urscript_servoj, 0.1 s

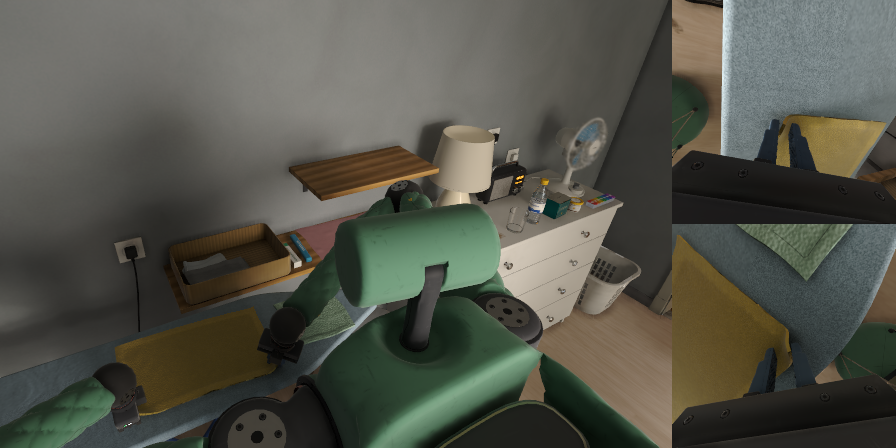R joints 92 22 -114 133 -125 78 160, 515 42 7, 34 4 -94, -62 -74 -25, 22. L joints 98 86 -122 137 54 -61 -30, 531 416 7, 34 -3 -94, 94 0 34, 15. Torso joints 723. Base. Camera -256 344 975, 72 -45 -53, -50 -86 4
servoj([1.6021, 0.3911, -1.9964, 2.3165, -2.1886, 1.3653, 2.7850]) # right
rq_move(205) # right
servoj([1.7116, 1.5001, -2.1355, 2.3924, 0.9506, -1.0603, -0.5192]) # left
rq_move(220) # left
set_torso([0.723])
set_base([0.000, 0.000, 0.0000])

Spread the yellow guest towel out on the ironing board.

servoj([1.6046, 0.4002, -1.9956, 2.3353, -2.1886, 1.3709, 2.7866]) # right
rq_move(193) # right
servoj([1.7145, 1.5153, -2.1310, 2.4046, 0.9517, -1.0674, -0.5257]) # left
rq_move(198) # left
set_base([0.000, 0.000, 0.0002])
